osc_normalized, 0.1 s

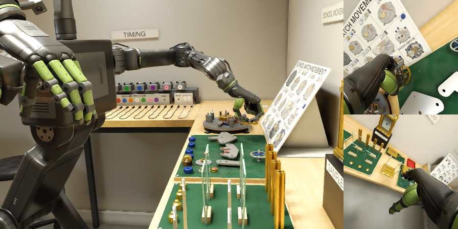R 350 -459 254, 0 0 -100, 100 0 0, 96, tips 15 -12 123, 21 106 124, 4 106 125, -13 107 122, -28 104 102. L 542 257 66, 6 2 -100, -97 -22 -6, 0, tips 18 -36 106, 19 -54 108, 6 -45 63, -10 -43 56, -22 -42 50. Base. Camera 683 -835 344, -36 91 -21, 93 35 -5

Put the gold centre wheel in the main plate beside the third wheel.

[-0.001, 0.002, 0.001, 0.000, 0.000, 0.000, -1.00, 0.000, 0.000, 0.000, 0.000, 0.000, 0.000, 0.000, 0.000, 0.000, 0.000, 0.000, 0.000, 0.000, 0.000, 0.000, -0.071, 0.121, 0.053, -0.001, -0.001, 0.039, 1.00, 0.000, 0.000, 0.000, 0.000, 0.000, 0.000, 0.000, 0.000, 0.000, 0.000, 0.000, 0.000, 0.000, 0.000, 0.000, 0.000, 0.000, 0.000]
